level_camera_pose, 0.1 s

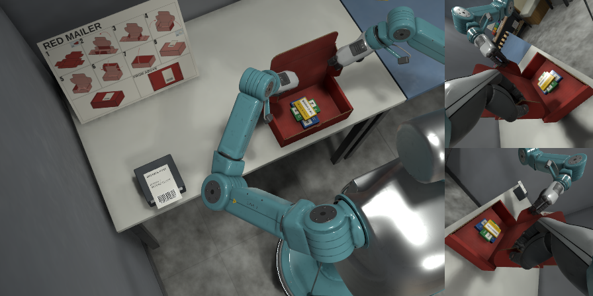R 344 1154 678, -10 97 23, -93 -1 -37, 0, tips 16 34 123, 20 47 123, 4 48 123. L 162 1153 595, -11 97 24, -89 1 -46, 0, tips 16 -33 123, 20 -46 122, 5 -50 123. Base. Camera 2122, 0 94 34, 100 0 0
R586788420490597523407499463000t500500500i500500500m500500500 L540788399489597524411501454000t500500500i500500500m500500500 B500500500

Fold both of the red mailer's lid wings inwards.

R586789419487595528407498463000t501513495i500492498m500495499 L541789398487595529411501454000t501487496i500508498m500505500
